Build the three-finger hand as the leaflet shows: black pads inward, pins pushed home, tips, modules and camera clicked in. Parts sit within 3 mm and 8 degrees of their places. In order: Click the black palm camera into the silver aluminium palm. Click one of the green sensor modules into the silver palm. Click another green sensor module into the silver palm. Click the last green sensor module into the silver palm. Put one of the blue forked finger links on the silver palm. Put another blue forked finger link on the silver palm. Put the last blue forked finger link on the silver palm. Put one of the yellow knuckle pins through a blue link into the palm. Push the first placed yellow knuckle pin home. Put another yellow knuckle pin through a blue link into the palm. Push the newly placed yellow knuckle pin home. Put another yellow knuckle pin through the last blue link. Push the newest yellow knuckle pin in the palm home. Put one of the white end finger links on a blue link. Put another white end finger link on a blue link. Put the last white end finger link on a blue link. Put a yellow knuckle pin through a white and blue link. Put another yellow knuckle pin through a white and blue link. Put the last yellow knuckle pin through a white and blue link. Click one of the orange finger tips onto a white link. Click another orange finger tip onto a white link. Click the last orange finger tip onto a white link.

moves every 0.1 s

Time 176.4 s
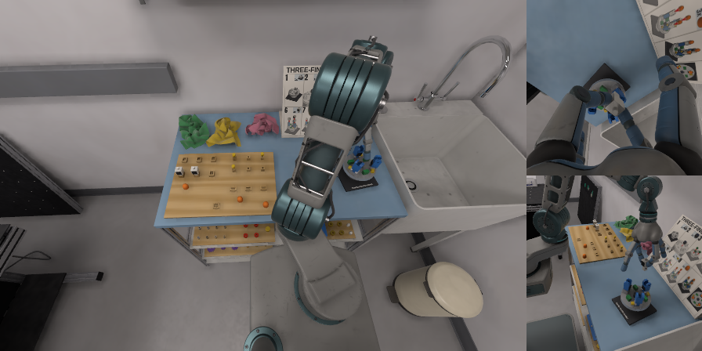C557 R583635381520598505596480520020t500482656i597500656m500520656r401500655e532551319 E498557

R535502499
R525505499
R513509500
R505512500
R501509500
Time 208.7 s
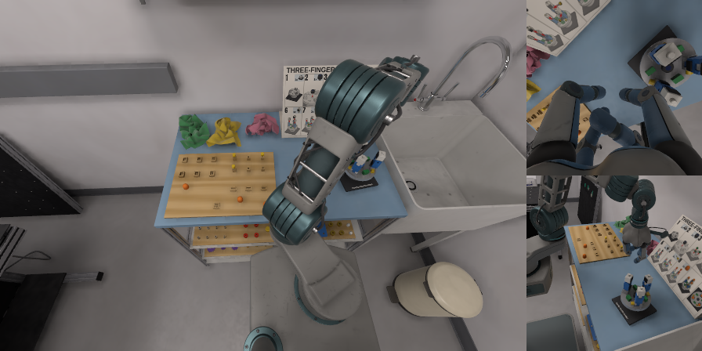C557 R563639374481597512524517404000t500467658i524500660m500476604r476500660e535552314 E498557

R448524507522476515500i496500497m500501495
R449525507524479514500i497500498
R449527507525482513500e509510502
R449528506526484513500m500500499r501500499e515515504
R449530506527488512500
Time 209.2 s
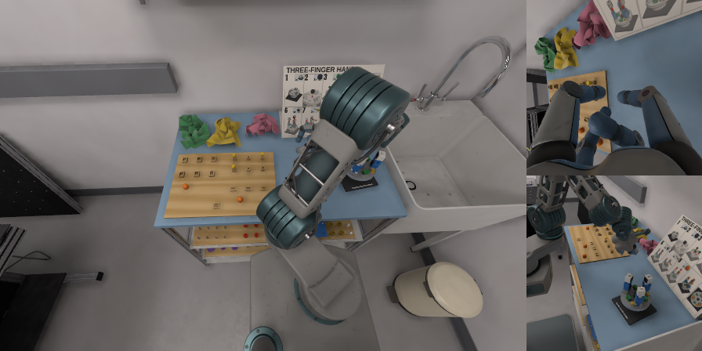C557 R535652379450579536547559435000t500467658i520500658m500476599r479500658e539555314 E498557

R451530507526492512500
R452530507524497512500
R454529507520500511500
R459526507514502508500
R467521507508502505500e505533516
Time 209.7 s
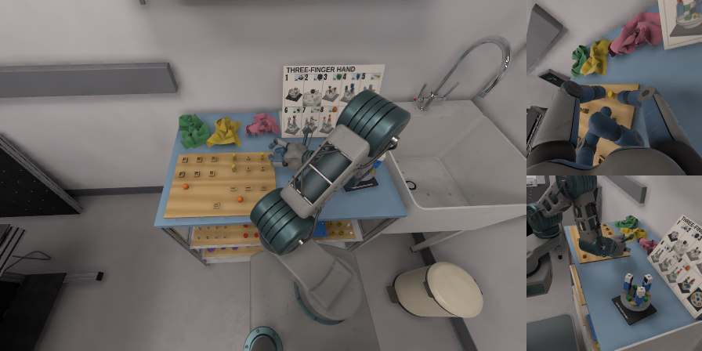C557 R510666383435550557536586465000t500467658i520500658m500476598r480500657e551572324 E498557

R477516508504502502500
R485511508
R493505505
R498502502
hold
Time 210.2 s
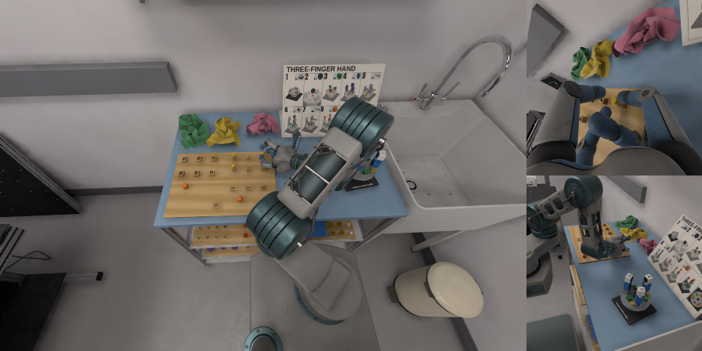C557 R503670386435547560534588468000t500467658i520500658m500476598r480500657e549577328 E498557

hold
R497503503
R494505506
R493505507
R494504506
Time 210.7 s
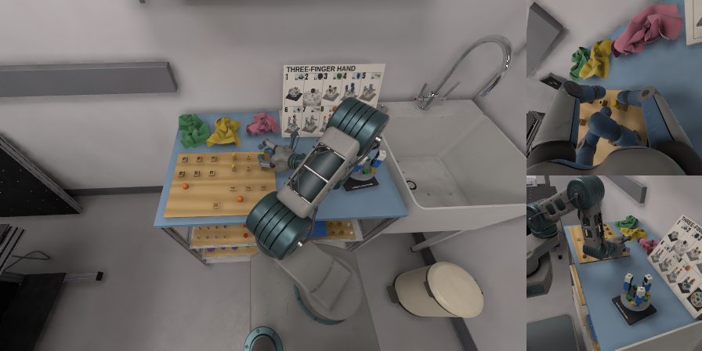C557 R501671388435547560534588468000t500467658i520500658m500476598r480500657e548579330 E498557

hold
hold
R500500500
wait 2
Ri493500500r507500500
hold
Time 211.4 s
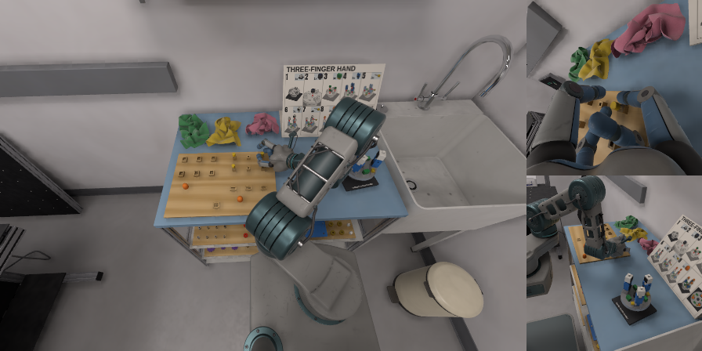C557 R500672389435547560534588468000t500467658i518500658m500476598r482500657e548580331 E498557

Ri493500500r507500500
R500500500500500501500i495500500r504500500
Ri493500499r506500499
Ri491500498r508500499
Ri489500496r509500498
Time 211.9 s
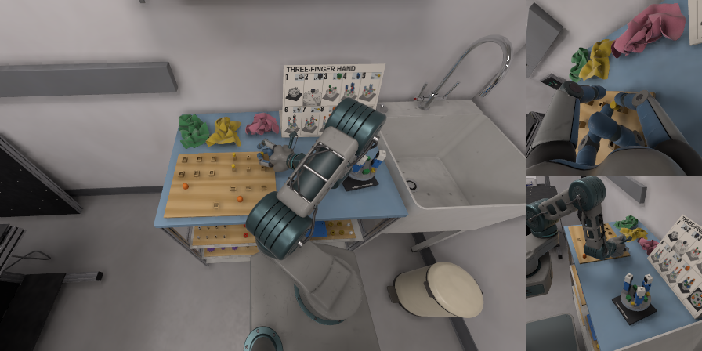C557 R500672389435547560534588468000t500467658i514500660m500476598r486500659e548580332 E498557

Ri487500494r511500496
Ri487500493r513500494
Ri488500494r512500494
hold
hold
R500492500
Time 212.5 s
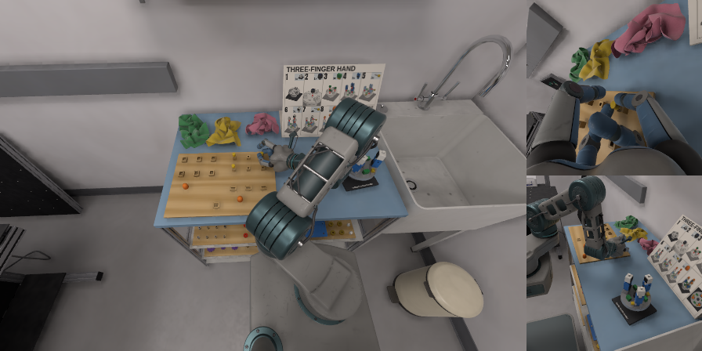C557 R500672389435547560534588468000t500467658i514500659m500476598r486500660e548580332 E498557

R500483500500500499500
R505476500499499498500
R511474499497497495500
R522477498493494489500
R531481496490491482500
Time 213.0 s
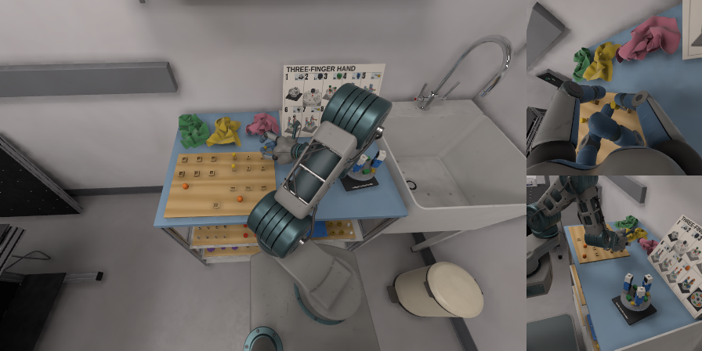C557 R505661388437555555542584465000t500467658i514500659m500476598r486500660e542566325 E498557

R535486496488492477500
R536490496488494474500
R535492495488496474500
R536493495488499473500
R536494495488502473500
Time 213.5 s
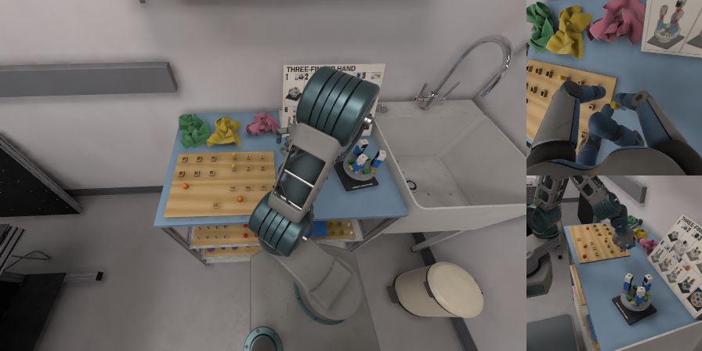C557 R524657385464587535576549456000t500467658i514500659m500476598r486500660e526554314 E498557

R535495494488504473500
R536496494487506474500
R537496494487507474500
R537496495487509475500
R536496494487510475500
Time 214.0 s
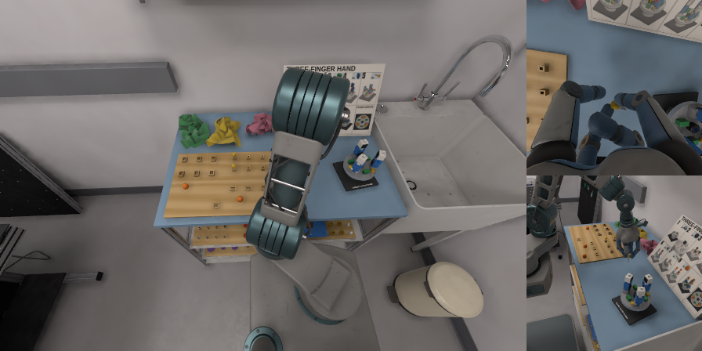C557 R544654381509598516581502442000t500467658i514500659m500476598r486500660e517553314 E498557

R537496494488512474500
R539496493490513474500
R541495492493516476500
R542495492496517479500
R538496492498513484500
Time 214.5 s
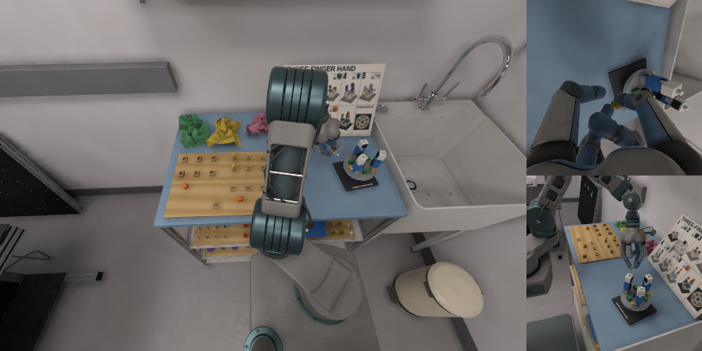C557 R566651377548587493557463426000t500467658i514500659m500476598r486500660e514559326 E498557

R533498491499508490500
R524502490
R517505490500501498500e504502499
R508504494
hold
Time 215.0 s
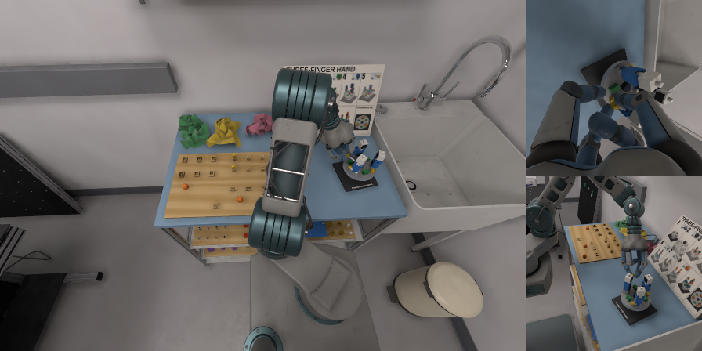C557 R577653372555583489548458423000t500467658i514500659m500476598r486500660e517561329 E498557

hold
hold
hold
R500499500
R500498500501501501500
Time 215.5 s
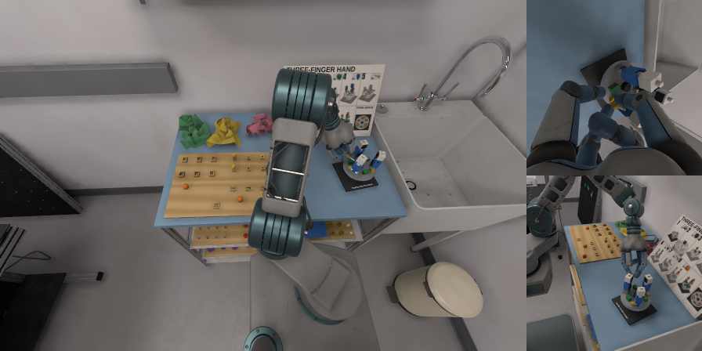C557 R577653372555583489548458423000t500467658i514500659m500476598r486500660e517561328 E498557

R500498500502502502500
R502499498
R503500497
R503500497
R503500496
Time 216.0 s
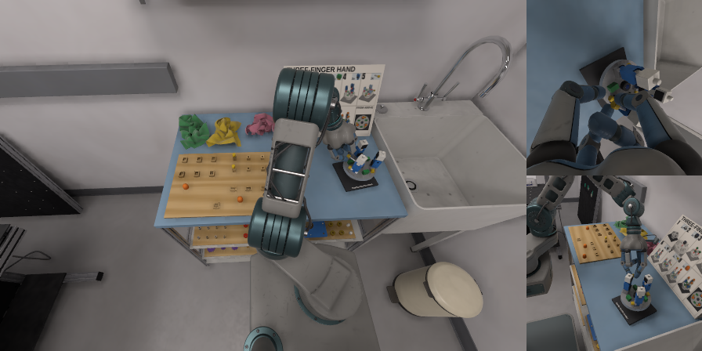C557 R578652372554584490547460421000t500467658i514500659m500476598r486500660e517560327 E498557

R504500496
R504500496
R504500496
R504500496
R504500495
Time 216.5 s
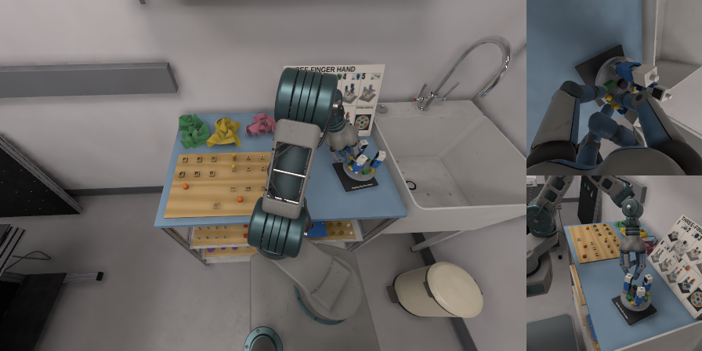C557 R580652369554584490547460421000t500467658i514500659m500476598r486500660e518559326 E498557

R504500495
R504500495
R504500496
R504500496
R503499497
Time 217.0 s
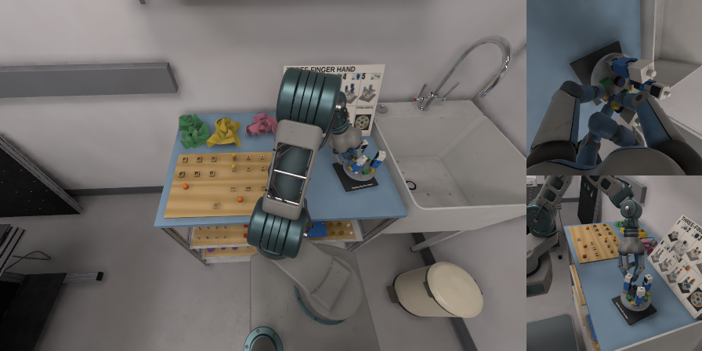C557 R582652367554584490547460421000t500467658i514500659m500476598r486500660e519559325 E498557

hold
hold
hold
Ri507500500r496500500
Rr494500500
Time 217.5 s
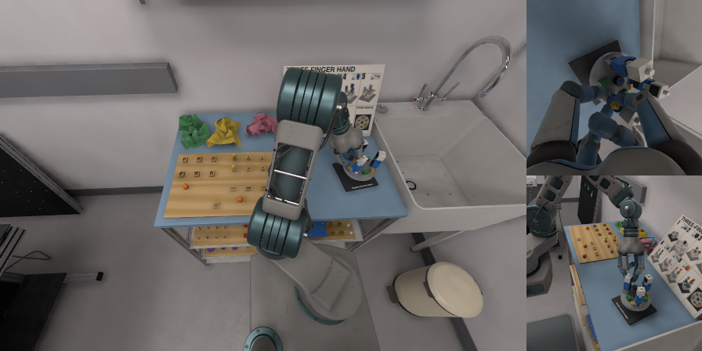C557 R583652367554584490547460421000t500467658i516500659m500476598r485500660e519559324 E498557

Ri507500500r493500500
Rr496500500
Ri501500499r499500499
hold
Rr500500498
hold
Ri500500499
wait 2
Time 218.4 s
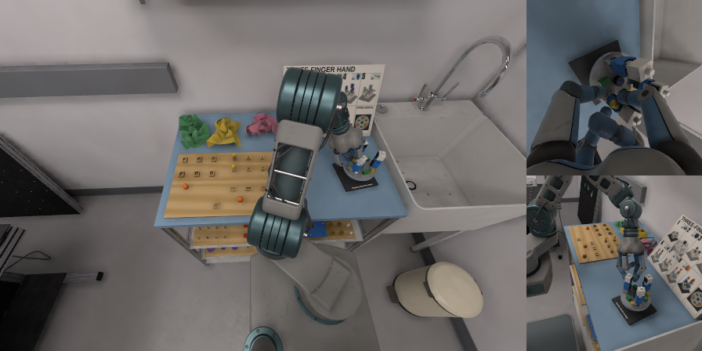C557 R583652367554584490547460421000t500467658i520500658m500476598r480500658e519559324 E498557

R493494504
R483487509500499500500
R468487515501495500500
R457491518503490502500
R449499517506483507500
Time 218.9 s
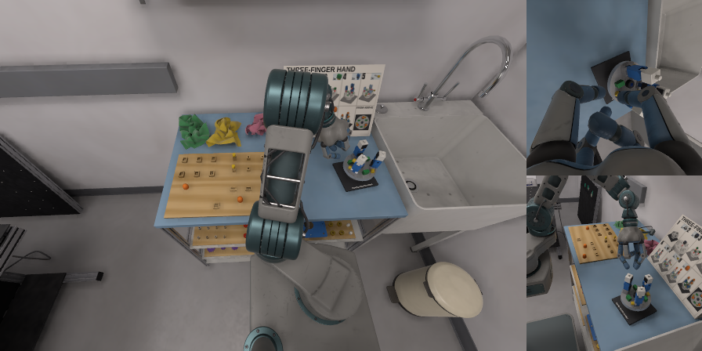C557 R568647373552585498556464425000t500467658i520500657m500476598r480500658e513557321 E498557

R446505515508477512500
R446509512509478518500
R447511510508481523500
R450512508508485526500
R453512505509488528500
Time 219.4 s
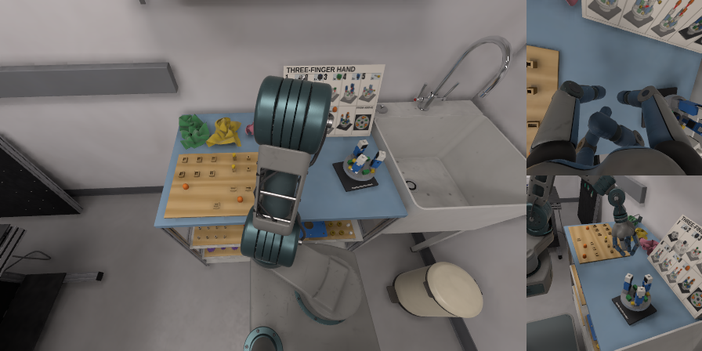C557 R539653380516596524584499446000t500467658i520500657m500476598r480500658e510551307 E498557

R454512502511491529500
R455512501512492529500
R455513500513491528500
R455513498514490527500e523508512
R454514496514490527500
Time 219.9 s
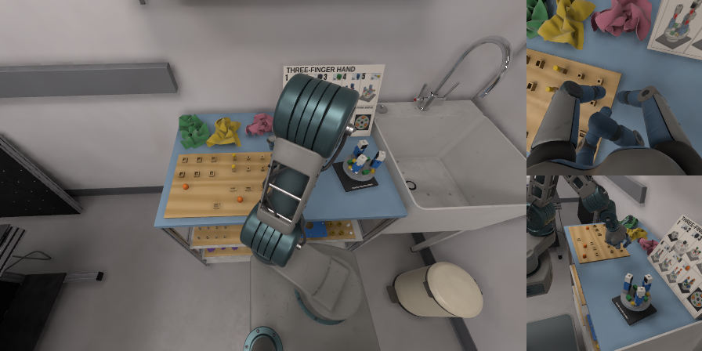C557 R514660380467584542580549466000t500467658i520500657m500476598r480500658e518552307 E498557

R452514494513490527500
R451515493510491528500
R449515491506492529500
R450514487501495527500
R454513485497498523500
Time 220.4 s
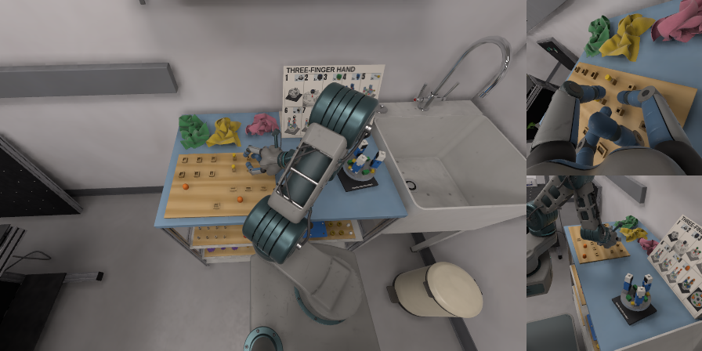C557 R486667375428554543552583481000t500467658i520500657m500476598r480500658e536567325 E498557

R462510486496500516500
R471508488497500509500
R480506493
R487505499
R494504502
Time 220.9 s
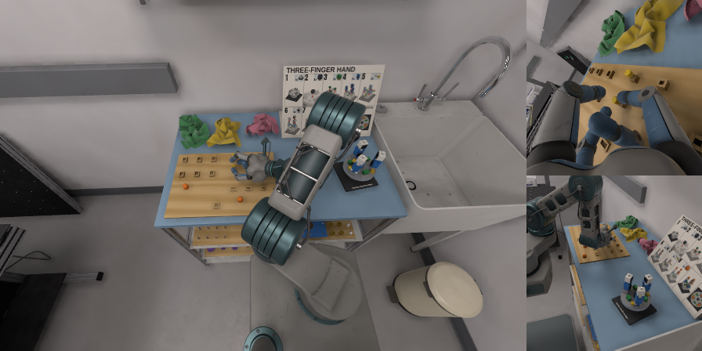C557 R474670371422547541542588478000t500467658i520500657m500476598r480500658e537577332 E498557

hold
R500500500
hold
hold
R497503502
R494505504500500501500
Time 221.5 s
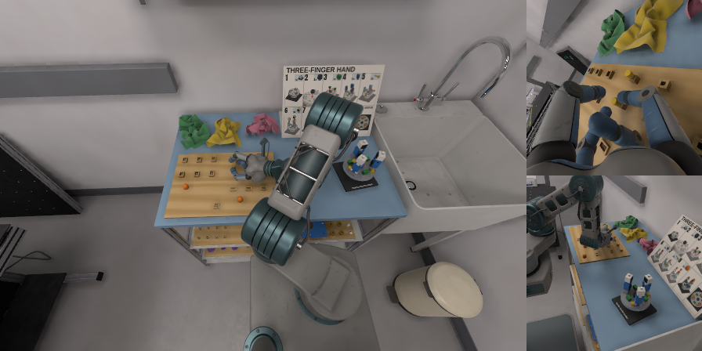C557 R473671372422547541542588478000t500467658i520500657m500476598r480500658e537577333 E498557

R492505504
R493504504
R496502502
hold
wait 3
Ri493500500r507500500
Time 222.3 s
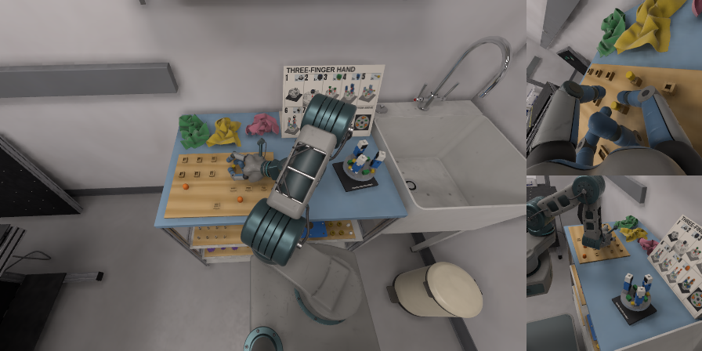C557 R471673373422547541541588478000t500467658i520500657m500476598r480500658e535580336 E498557

hold
Ri493500500r507500500
Ri495500500r505500500
Ri492500499r507500499
Rr510500497
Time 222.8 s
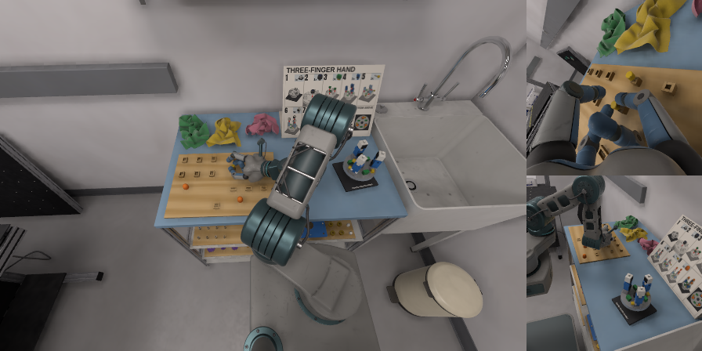C557 R471672373422547541541588478000t500467658i515500659m500476598r485500659e535580336 E498557

Ri490500497r512500496
Ri487500494r514500493
Ri486500493
Ri488500494r511500494
hold
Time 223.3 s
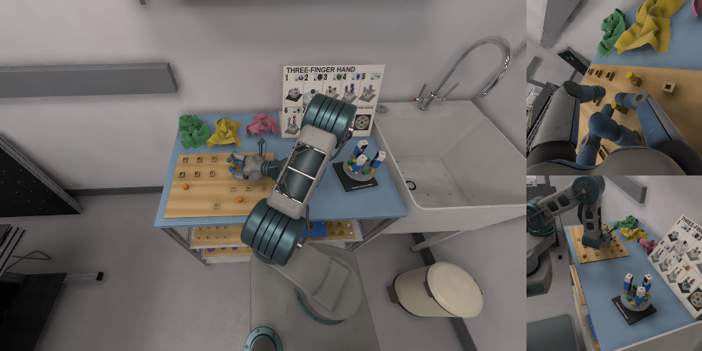C557 R471672373422547541541588478000t500467658i514500660m500476598r486500659e535580336 E498557

hold
R500492500
R501483500
R506477500
R514477500502499499500
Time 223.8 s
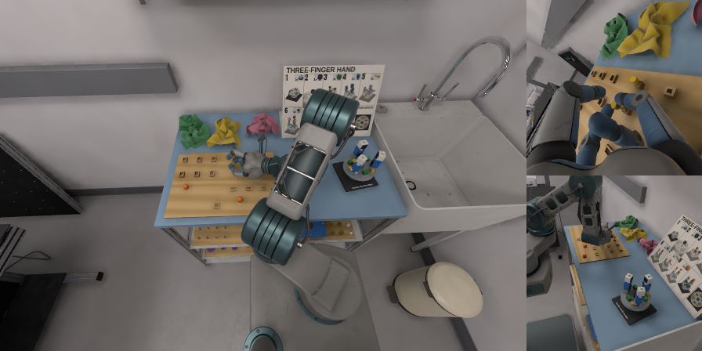C557 R472667373422547541541588478000t500467658i514500660m500476598r486500659e534574333 E498557

R530479499505497495500
R545482498508493490500
R554485495512488484500e502481461
R558488493514484480500e496484462
R558489489515480476500e495483470
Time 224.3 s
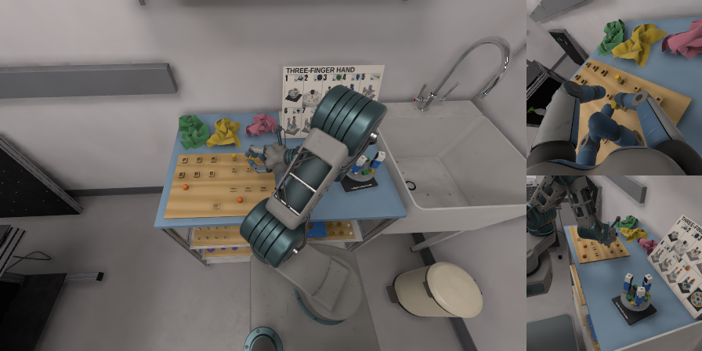C557 R495658371427556539561579501000t500467658i514500660m500476598r486500659e537563317 E498557

R560491490514478475500e495485477
R559491488513477475500
R557491484513477475500
R558492484513477476500
R558493483513478478500
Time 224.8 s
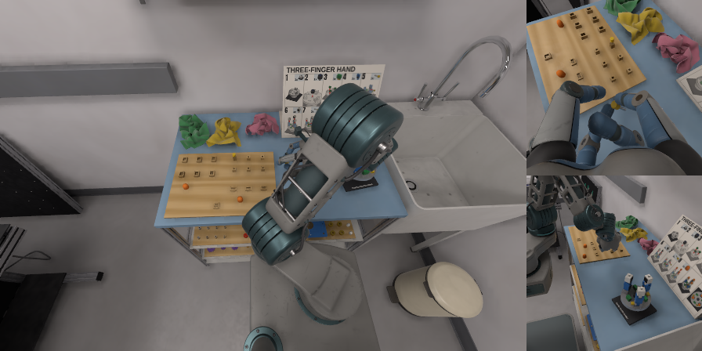C557 R525653363443577530579541545000t500467658i514500660m500476598r486500659e534556306 E498557

R558494481514481480500
R558494480514483482500
R558494480514485483500
R558495480515487484500e513497492
R558496480515489485500e517495496
